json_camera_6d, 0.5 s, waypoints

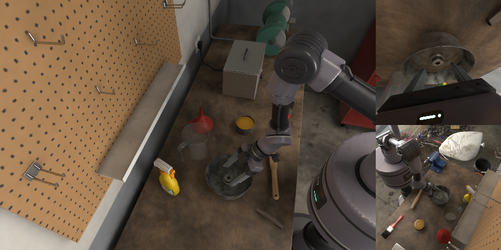R 172 199 963, -52 61 59, 19 76 -62, 74. Camera 965, -11 -61 -78
{"arm": {"position": [0.172, 0.199, 0.963], "rotation": [0.833, 0.213, 0.511, 0.187, 0.761, -0.622], "gripper": 0.074}}

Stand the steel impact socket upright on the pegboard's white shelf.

{"arm": {"position": [0.177, 0.225, 0.996], "rotation": [0.833, 0.213, 0.510, 0.187, 0.761, -0.622], "gripper": 0.034}}
